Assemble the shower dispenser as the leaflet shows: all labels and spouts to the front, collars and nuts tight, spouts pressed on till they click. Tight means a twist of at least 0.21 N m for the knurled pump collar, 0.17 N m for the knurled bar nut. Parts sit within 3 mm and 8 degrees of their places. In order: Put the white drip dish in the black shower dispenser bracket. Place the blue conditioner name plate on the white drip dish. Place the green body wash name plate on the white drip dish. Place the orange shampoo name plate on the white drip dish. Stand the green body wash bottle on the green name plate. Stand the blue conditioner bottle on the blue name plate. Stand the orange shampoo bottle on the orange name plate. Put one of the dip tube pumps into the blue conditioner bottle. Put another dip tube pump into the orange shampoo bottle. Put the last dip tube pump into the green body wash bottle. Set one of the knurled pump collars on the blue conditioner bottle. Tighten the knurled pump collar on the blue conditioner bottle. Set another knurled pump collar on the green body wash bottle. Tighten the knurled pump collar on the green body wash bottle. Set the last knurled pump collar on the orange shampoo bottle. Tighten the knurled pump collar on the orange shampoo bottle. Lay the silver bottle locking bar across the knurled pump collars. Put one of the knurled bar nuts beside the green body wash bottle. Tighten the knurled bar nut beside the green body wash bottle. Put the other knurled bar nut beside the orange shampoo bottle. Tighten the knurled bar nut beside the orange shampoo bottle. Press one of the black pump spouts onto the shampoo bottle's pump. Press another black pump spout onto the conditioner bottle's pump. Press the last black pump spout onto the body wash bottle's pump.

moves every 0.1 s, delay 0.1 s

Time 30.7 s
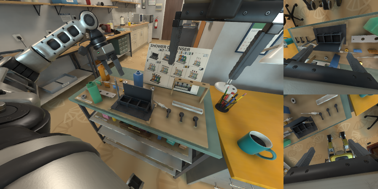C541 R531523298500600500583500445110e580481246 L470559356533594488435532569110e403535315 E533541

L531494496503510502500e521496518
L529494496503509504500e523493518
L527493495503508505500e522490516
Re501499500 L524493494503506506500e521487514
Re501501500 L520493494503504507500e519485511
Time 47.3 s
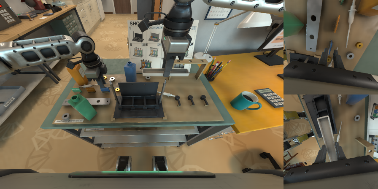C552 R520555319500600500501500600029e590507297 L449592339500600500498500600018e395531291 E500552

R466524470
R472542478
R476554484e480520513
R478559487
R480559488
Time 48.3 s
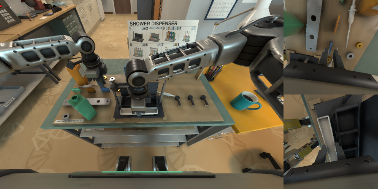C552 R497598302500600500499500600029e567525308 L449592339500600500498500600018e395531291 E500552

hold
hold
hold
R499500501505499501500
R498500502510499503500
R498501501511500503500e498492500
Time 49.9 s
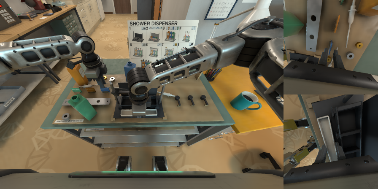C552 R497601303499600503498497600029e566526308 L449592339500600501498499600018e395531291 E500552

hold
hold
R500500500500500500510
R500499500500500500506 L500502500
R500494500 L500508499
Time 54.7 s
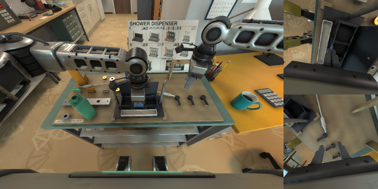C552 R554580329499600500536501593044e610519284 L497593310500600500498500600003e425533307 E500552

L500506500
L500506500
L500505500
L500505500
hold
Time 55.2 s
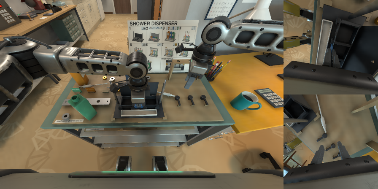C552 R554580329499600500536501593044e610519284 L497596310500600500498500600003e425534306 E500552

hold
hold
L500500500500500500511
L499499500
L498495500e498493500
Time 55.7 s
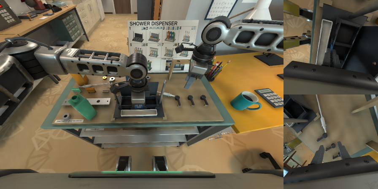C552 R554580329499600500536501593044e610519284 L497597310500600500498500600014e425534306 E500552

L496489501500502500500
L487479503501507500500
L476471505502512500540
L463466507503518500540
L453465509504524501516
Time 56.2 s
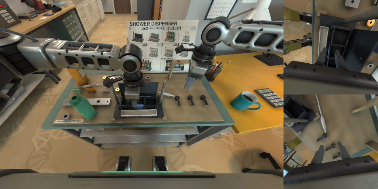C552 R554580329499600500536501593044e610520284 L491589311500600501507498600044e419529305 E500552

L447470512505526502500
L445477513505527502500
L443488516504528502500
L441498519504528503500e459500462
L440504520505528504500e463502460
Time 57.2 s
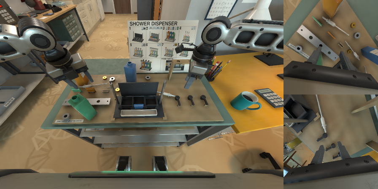C552 R554580329499600500536501593044e610519284 L429579330501598519590491543060e377526266 E500552

L453528513505529507500
L463528511505524506500
L478523508503515505500
L490515505502507503500
L498507503
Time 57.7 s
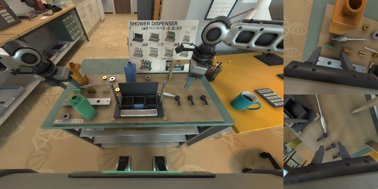C552 R554580329499600500536501593044e610519284 L409591335500597526600499504060e374529259 E500552

L499502500
L500500500500500500500
hold
L501501501
L501507502500499500500
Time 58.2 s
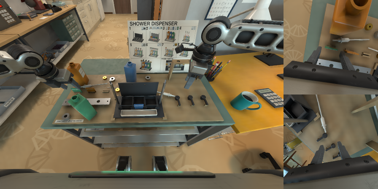C552 R554580329499600500536501593044e610519284 L409593336500596527600499502060e374530259 E500552

L501514503499499500500
L501515504499499500500
L501511503
L500506501
L500502500500500500474
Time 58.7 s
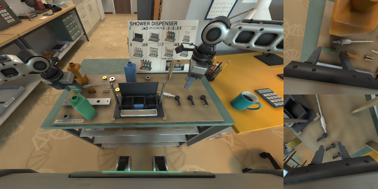C552 R554580329499600500536501593044e610519284 L409598337500597526600499503060e375531261 E500552

hold
hold
hold
L500499500
L500495500
L502489499
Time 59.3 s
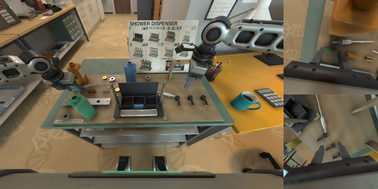C552 R554580329499600500536501593044e610519284 L409598337500597526600500503045e375531261 E500552

L510480497
L519472494e500490503
L532466491
L542464488
L548464487
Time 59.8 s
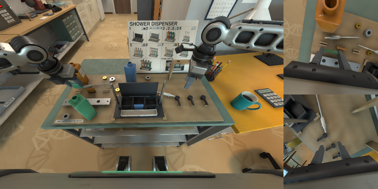C552 R554580329499600500536501593044e610520284 L422583334500596527600500503045e376527264 E500552

L549463486
L549463486
L549463486
L550464486e522478531
L550464486
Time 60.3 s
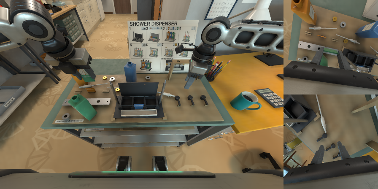C552 R554580329500600500536501593044e610520284 L448564326500596526600500503045e385519279 E500552

L551466486
L552471487499501499500
L552485489
L552501491500501500500
L551519491500501500500e543497527
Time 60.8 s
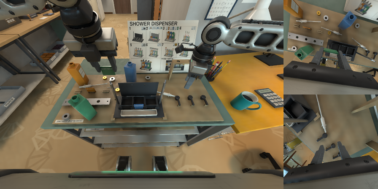C552 R554580329500600500536500593044e610519284 L475553319500597526600500502045e405510295 E500552

L549532490e542504524
L546540489
L545542488
L544543488
L542542489
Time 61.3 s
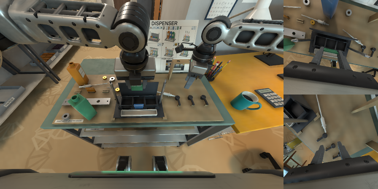C552 R554580329500600500536500593044e610519284 L500573313500597525600500502045e429515307 E500552

L535539491
L526535494
L514526497
L505516499
L500507500
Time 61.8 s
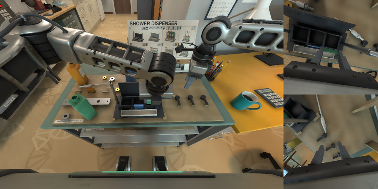C552 R554580329499600500536501593044e610519284 L512588310500597526600500502045e442524309 E500552

hold
hold
L500500500
L500502499
L500503499
L500504499499500500500
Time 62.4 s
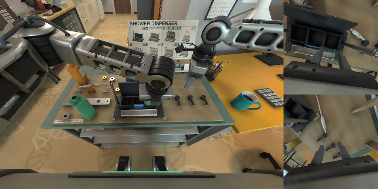C552 R554580329499600500536501593044e610519284 L512590310500597526600499502045e442525309 E500552

L500505499
L500506500
L500506501
L500505501
L500505500
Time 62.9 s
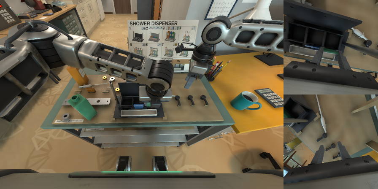C552 R554580329499600500536501593044e610519284 L512593310500597525600499502045e442527309 E500552

L500505500
L500506500
L500506500
L500506500
L500505500
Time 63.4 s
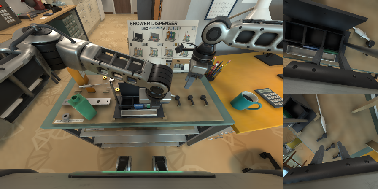C552 R554580329499600500536501593044e610519284 L512596310500597525600499502045e442529309 E500552

L500504500
hold
hold
hold
L500500500500500500510
L500499500500500500506
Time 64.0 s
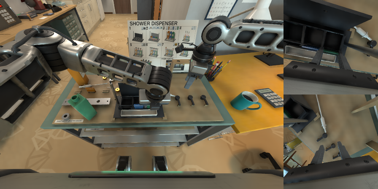C552 R554580329499600500536501593044e610519284 L512597310500597525600499502047e442529309 E500552

L499495499
L498489498
L492478498499497499500e491484499
L484468500499493498500
L475458503498489498500
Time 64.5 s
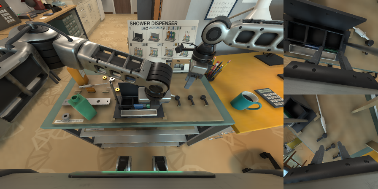C552 R554580329499600500536501593044e610519284 L510590309501597524600498505051e438523309 E500552

L470454504497487497500
L467452505497485497500
L464453506497484497467
L461460507497481497500
L457471509496477496500
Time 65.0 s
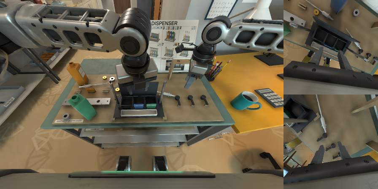C552 R554580329499600500536501593044e610519284 L493565312501598520595493531020e418513303 E500552

L451485512495472496500
L446495515494468496500e455503475
L443502516494465496500e457506472
L443505517494464496500e461509471
L445510517494466497500e468511473
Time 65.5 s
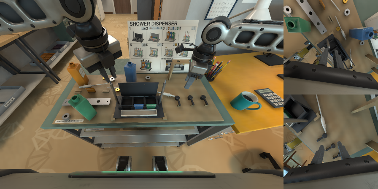C552 R554580329499600500536500593044e610520284 L465561319500599511563491577018e395516290 E500552

L449515518495470498500e474512476
L455525520496475499500e482512482
L460534522497479500500e488515488
L464540523497482500500e493515493
L467542523498484500500e496517497
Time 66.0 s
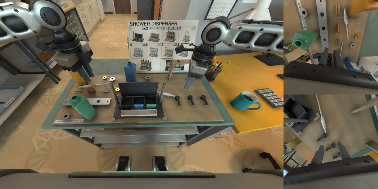C552 R554580329499600500536501593044e610520284 L441573330501600502519498598018e386523281 E500552

L472540520499487500500e499515498
L478536516499490500500
L487526510499493500500
L494516504
L499507501
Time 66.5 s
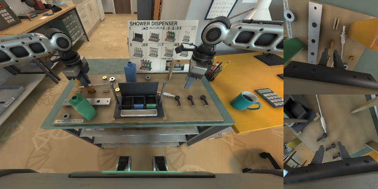C552 R554580329499600500536501593044e610519284 L429591338501600499499501600018e386529281 E500552

L500503500
hold
hold
L500507500501499501500
L501514500
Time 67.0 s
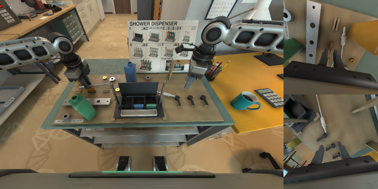C552 R554580329499600500536501593044e610520284 L429593338501600500499500600018e386530281 E500552

L501516500
L500512500
L500506500
L500502500501500500482
hold
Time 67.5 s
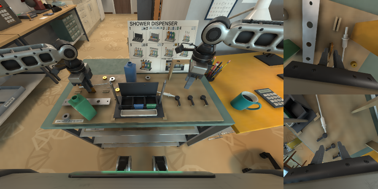C552 R554580329499600500536501593044e610519284 L429598338500600500498500600018e386532281 E500552

hold
hold
L500499500
L500495500
L501490499
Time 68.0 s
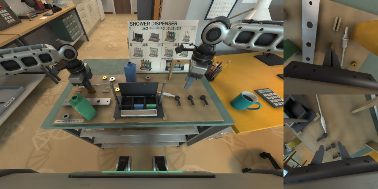C552 R554580329499600500536501593044e610520284 L429598338500600501498499600003e386531281 E500552

L506482493
L513476485
L522473475
Re500500500 L528473467e498488497
L533473462499500500500e499487499
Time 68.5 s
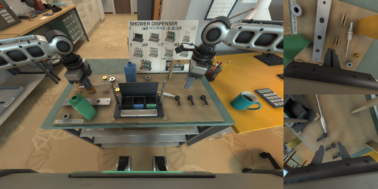C552 R554580329499600500536501593044e610519284 L436587330500600502498498600003e385529279 E500552

L536474461
L540478463
L544482467
L548490474
L550500483e532494532
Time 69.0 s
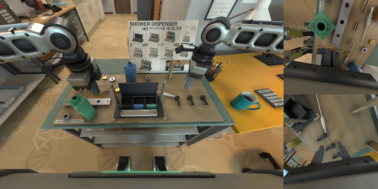C552 R554580329499600500536501593044e610520284 L457576311500600501498499600003e388523283 E500552

L550513493
L547522501499500500500
L538527504
L527527504
L514521503
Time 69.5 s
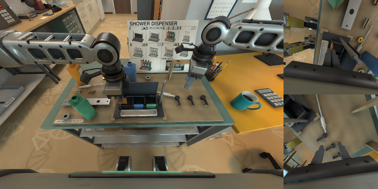C552 R554580329500600500536501593044e610519284 L481586309499600500498500600003e410526301 E500552

L505514501
L501507500
hold
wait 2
L499500500
L499501500
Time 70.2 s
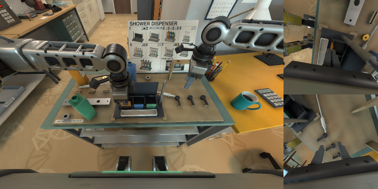C552 R554580329499600500536501593044e610519284 L482590310500600500498500600003e411529301 E500552

L500503500
L500504500500500499500
L500505500
L500505500
L500505501
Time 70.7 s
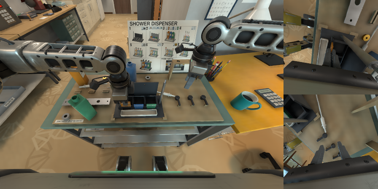C552 R554580329499600500536501593044e610519284 L482592309500600500498500600003e410530301 E500552

L500505501
L500506500
L500506500
L500505500
L500505500
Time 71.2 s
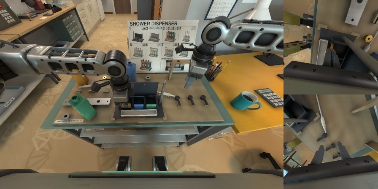C552 R554580329499600500536501593044e610519284 L482595310500600500498500600003e411531301 E500552

L500505500
L500505500
L500504500
hold
hold
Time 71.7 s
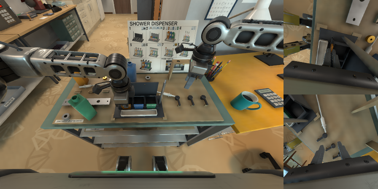C552 R554580329499600500536501593044e610519284 L482597310500600500498500600003e411532301 E500552

L500500500500500500511
L499499500
L499494500
L499487499
L497475495e494485498
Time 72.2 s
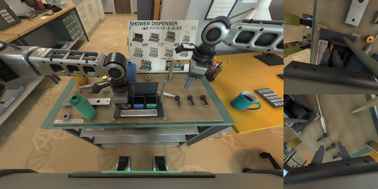C552 R554580329499600500536501593044e610519284 L482594309500600500498500600014e410531301 E500552

Re500499500 L493464491500500500530e490478495
L486455488500499500500e485475491
L479452486500498500500e477476485
L468454490500495500500e470478477
L459458494499493500500
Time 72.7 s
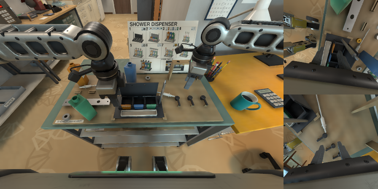C552 R554580329499600500536501593044e610519284 L472572304501600501495499600044e400519294 E500552

L454461498499492500500
L451467500499492500500
L450479500500493501500
L451494499500494501500
L458511499
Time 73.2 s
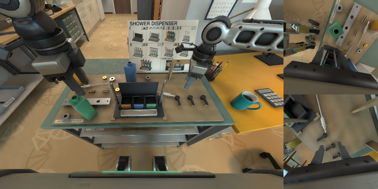C552 R554580329499600500536501593044e610519284 L450557303501600501483499599044e385516279 E500552

L467523499
L480523499
L490516499
L497507500
hold
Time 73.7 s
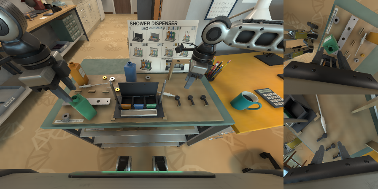C552 R554580329499600500536501593044e610519284 L437566303501600501481500598044e376523265 E500552

hold
L500508501500499500500
L501516501
L501517500
L500512500e500500499
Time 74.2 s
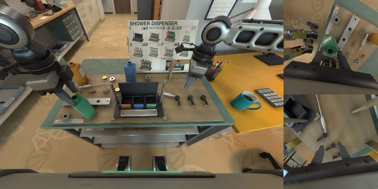C552 R554580329499600500536501593044e610519284 L438571303500600500480500598044e376524265 E500552

L500506500
L500502500500500500468
hold
hold
hold
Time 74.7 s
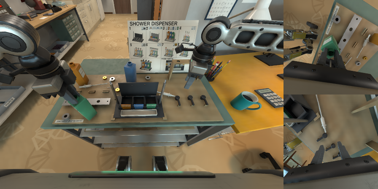C552 R554580329499600500536501593044e610519284 L438573303500600500480500598022e376524265 E500552

L500499500
L501495500500499500500
L504489500500497500500
L514481500500491500500
L524474500500483500500
L537469500500474500500
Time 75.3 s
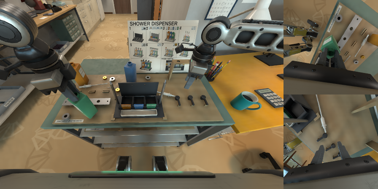C552 R554580329500600500536500593044e610519284 L442567303501600500471500596023e378522267 E500552

L546468499500469500500
L551471501500471500500e537473541
L552475505500477500500e542472538
L554480509499485499500e546476535
L556484513500493499500
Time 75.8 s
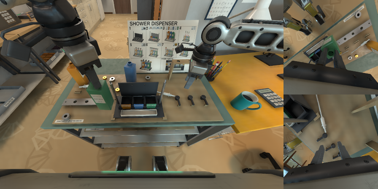C552 R554580329500600500536500593044e610519284 L467552304500600500431499572023e395510287 E500552

L556490515
L556496517500499500500
L555504519
L553510520
L548516519e545504512
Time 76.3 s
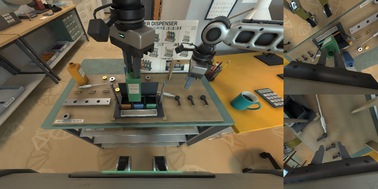C552 R554580329500600500536500593044e610519284 L496550312499600499428500569023e423504302 E500552

L540519516e538506508
L526523511e524511506
L513525507e511512504
L504521504
L501514501
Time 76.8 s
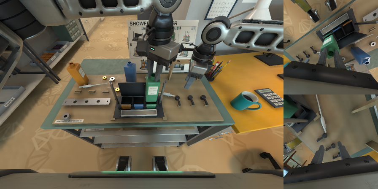C552 R554580329500600500536501593044e610519284 L512561318500600500428500569023e441509307 E500552

L500507500
hold
hold
hold
L499501499501500499500
L499504499
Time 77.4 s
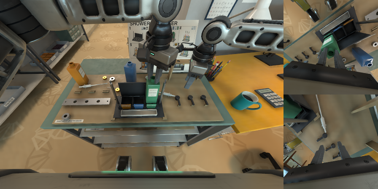C552 R554580329499600500536501593044e610519284 L512563318500600500428500569023e440510307 E500552

L500507499
L500509499500501500500
L500512499
L500515500
L500513501
